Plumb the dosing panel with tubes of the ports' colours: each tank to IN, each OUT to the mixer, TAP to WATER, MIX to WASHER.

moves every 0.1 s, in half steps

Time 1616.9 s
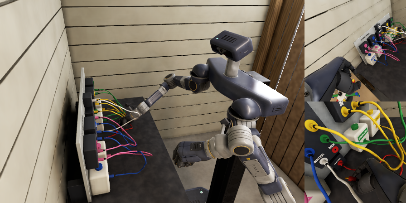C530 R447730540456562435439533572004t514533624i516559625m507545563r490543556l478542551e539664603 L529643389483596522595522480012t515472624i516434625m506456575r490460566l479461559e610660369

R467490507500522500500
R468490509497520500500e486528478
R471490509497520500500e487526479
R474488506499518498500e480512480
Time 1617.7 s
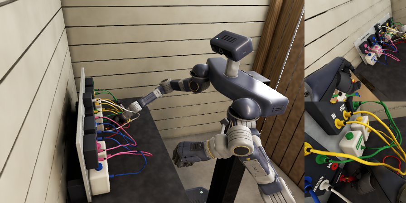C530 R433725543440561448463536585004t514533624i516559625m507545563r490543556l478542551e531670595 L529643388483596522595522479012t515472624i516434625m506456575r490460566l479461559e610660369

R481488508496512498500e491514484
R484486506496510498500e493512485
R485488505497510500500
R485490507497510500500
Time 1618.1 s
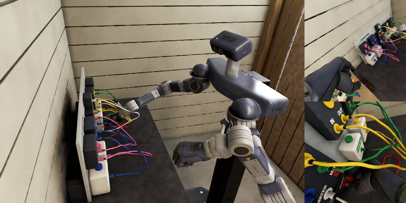C530 R428722545436560452472539587004t514533624i516559626m507545563r490543556l478542551e529672592 L529643389483596522595522480012t515472624i516434625m506456575r490460566l479461559e610660369

R487490506497508500500
R491492505
R497496503498502501500
hold
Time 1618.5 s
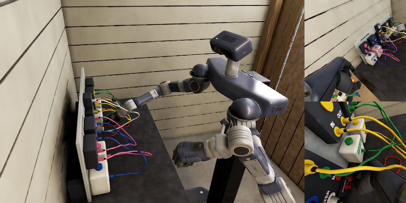C530 R425721546434559454475541588004t514533624i516559626m507545563r490543556l478542551e528672591 L529643388483596522595522480012t515472624i516434625m506456575r490460566l479461559e610660369

R503498500500500500500
hold
hold
R499498498500502497500
R493498498500504497500
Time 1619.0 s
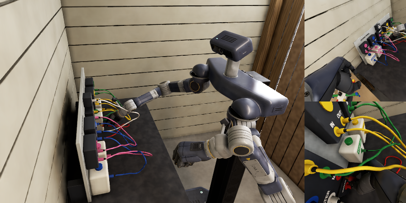C530 R425721546434560454476541588004t514533624i516559626m507545563r490543556l478542551e527671590 L529643389483596522595522479012t515472624i516434625m506456575r490460566l479461559e610660369

R489498496500506497500
R486498496500510494500
R485496495500510494500
R486496493500508494500
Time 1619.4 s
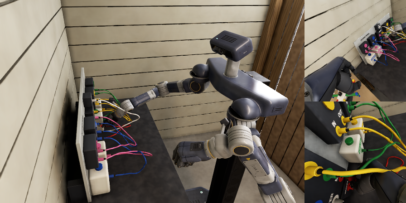C530 R422721545433562459483541589004t514533624i516559626m507545563r490543556l478542551e523670586 L529643388483596522595522480012t515472624i516434625m506456575r490460566l479461559e610660369

R489496496499508496500
R492498497499506496500
hold
hold
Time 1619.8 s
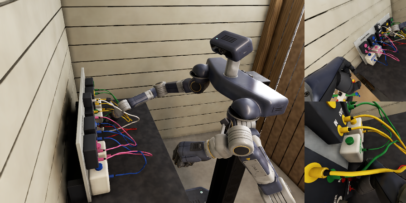C530 R420721544434564461488542590004t514533624i516559626m507545563r490543556l478542551e520670583 L529643388483596522595522479012t515472624i516434625m506456575r490460566l479461559e610660369

hold
hold
hold
R500498500
R498498501500502500500
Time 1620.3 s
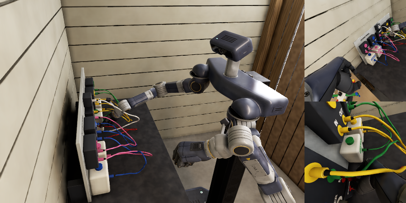C530 R419721544434564461488542590004t514533624i516559626m507545563r490543556l478542551e520670583 L529643389483596522595522479012t515472624i516434625m506456575r490460566l479461559e610660369

R497498500
R497498500
R496498501
R496498501
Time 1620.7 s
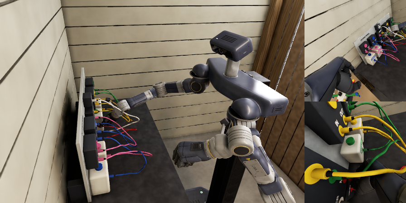C530 R418721544433564462489542590004t514533624i516559626m507545563r490543556l478542551e519669582 L529643389483596522595522480012t515472624i516434625m506456575r490460566l479461559e610660369

R497498500500502500500
R499496498498502501500
R500496500498502504500e497496500
R498494501500502506500t502512497i502488496
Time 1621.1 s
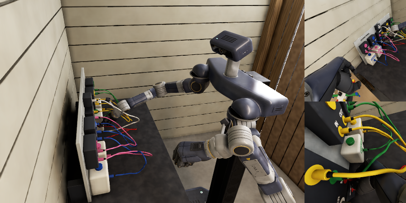C530 R418720544431562462490543590004t514534624i516559626m507545563r490543556l478542551e519669582 L529643389483596522595522479012t515472624i516434625m506456575r490460566l479461559e610660369

R498494501498502504500t502514496i502486495
R500496503498500504500t503516495i502484494
R500496503500500503500t503518494i502482493
Rt504520493i503481492
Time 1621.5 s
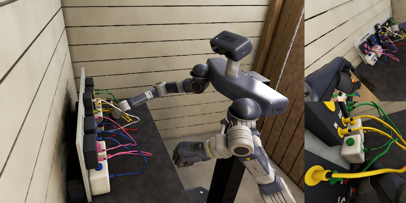C530 R418720544430560462489543590003t513534624i516559625m507545563r490543556l478542551e520670583 L529643389483596522595522480012t515472624i516434625m506456575r490460566l479461559e610660369

R498496501i504480492
Rt504520493
hold
R501496502
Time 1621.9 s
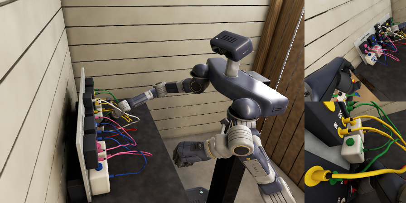C530 R418720544430561463489543590002t512535624i519559626m507545563r490543556l478542551e519670583 L529643389483596522595522479012t515472624i516434625m506456575r490460566l479461559e610660369

hold
R504496502499500498500
R504494502500498494500
R504494502502496493500
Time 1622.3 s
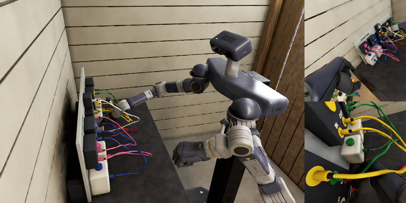C530 R418719544432563462490543590002t512535624i519559626m507545563r490543556l478542551e519669583 L529643388483596522595522480012t515472624i516434625m506456575r490460566l479461559e610660369

R501498502502496493500t505517494i500483493
R501500502500498494500t504511497i498489496
R501500502500498497500t504509498i498491497
R503498500
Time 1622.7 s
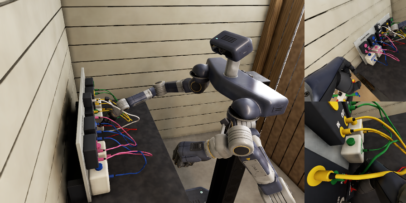C530 R418720544434565461489543590004t513534624i516560626m507545563r490543556l478542551e519668582 L529643389483596522595522480012t515472624i516434625m506456575r490460566l479461559e610660369

Ri501490497
hold
hold
R501502502
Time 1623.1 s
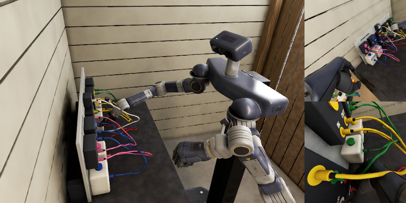C530 R418720544434565461489543590004t513534625i516560626m507545563r490543556l478542551e519668583 L529643388483596522595522480012t515472624i516434625m506456575r490460566l479461559e610660369

hold
R502502499
R502502499
hold
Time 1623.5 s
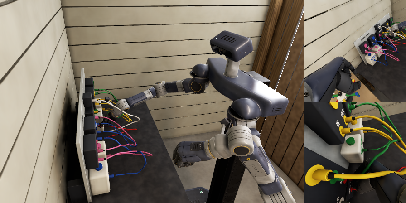C530 R418720544434565461489543590004t513534625i516560626m507545563r490543556l478542551e519668582 L529643389483596522595522479012t515472624i516434625m506456575r490460566l479461559e610660369

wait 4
R499498498
hold
R496498498t503511496i502488496
Rt503510497i502489497
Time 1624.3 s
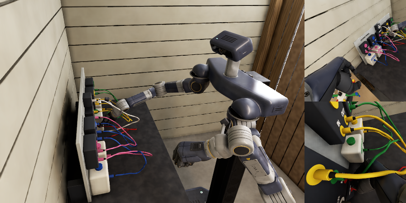C530 R417720544434565461489543590004t513534624i516560626m507545563r490543556l478542551e518668582 L529643389483596522595522479012t515472624i516434625m506456575r490460566l479461559e610660369

hold
Rt503512497i502487496
Rt503514496i502485495
Rt503516495i502483494
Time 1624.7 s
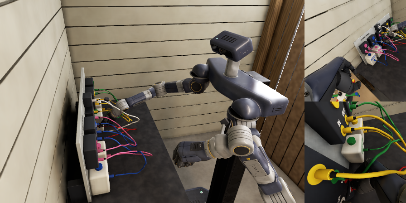C530 R417720544434565461489543590003t513534624i516560626m507545563r490543556l478542551e518668582 L529643389483596522595522479012t515472624i516434625m506456575r490460566l479461559e610660369

Rt503518494i503481493
Rt504523491i504477490
R498498501500502500500t505527489i505473488
R498498501500502503500t505527489i504472487
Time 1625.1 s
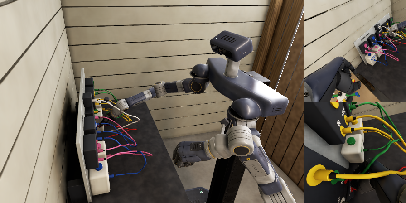C530 R417720544434565462490543590002t513536624i519559626m507545563r490543556l478542551e518668581 L529643389483596522595522479012t515472624i516434625m506456575r490460566l479461559e610660369

R499494498498502507500
R499496498498502507500
R499496498
R496496498
